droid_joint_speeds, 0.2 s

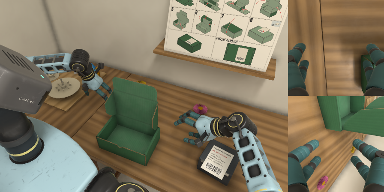R joints 67 76 -69 104 -49 63 113, 470 -209 893, 11 78 -61, 9 61 79, 59, tips 18 -38 131, 19 38 131, -19 38 131, -19 -39 131. L joints 89 59 -83 119 -102 88 -29, 476 206 883, 28 0 -96, 2 -100 1, 109, tips 19 63 131, 19 -63 131, -19 -63 131, -19 63 131. Torso joints 573. Base. Camera -40 -358 1509, 64 40 -66, 51 -86 -3

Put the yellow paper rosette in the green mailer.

[0.00, 0.00, 0.00, 0.01, 0.00, 0.00, 0.00, 0.47, 0.000, 0.000, 0.000, 0.000, 0.000, 0.000, 0.000, 0.000, 0.000, 0.000, 0.000, 0.000, -0.17, -0.35, -0.08, -0.57, -0.62, -0.55, -0.23, 0.02, 0.000, 0.000, 0.000, 0.000, 0.000, 0.000, 0.000, 0.000, 0.000, 0.000, 0.000, 0.000, 0.000, 0.000, 0.000, 0.00]
